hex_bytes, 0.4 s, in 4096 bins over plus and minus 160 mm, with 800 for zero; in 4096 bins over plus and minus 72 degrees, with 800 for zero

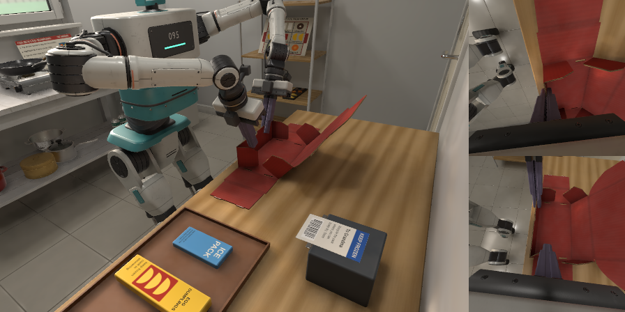R 34 389 759, 25 89 38, 80 3 -59, 0. L 84 423 915, -20 91 -37, 84 -4 -54, 2. Base. Camera 480, -3 50 87, 100 5 0

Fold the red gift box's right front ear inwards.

85E94668C709739B71A54800800800800800800FFF800800800
